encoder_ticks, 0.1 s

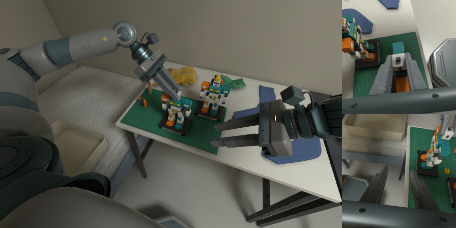R joints 131 22 -139 134 -131 -7 48, 401 50 208, -9 75 -66, 99 12 0, 47. L joints 72 71 -66 118 -64 64 -42, 515 243 193, 9 -69 -71, -99 -13 0, 25. Torso joints 613. Camera 118 39 577, 58 33 -74, 50 -87 0
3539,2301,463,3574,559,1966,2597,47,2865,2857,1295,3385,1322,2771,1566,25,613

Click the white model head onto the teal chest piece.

3544,2301,464,3577,560,1967,2599,47,2878,2852,1297,3393,1311,2788,1590,0,612
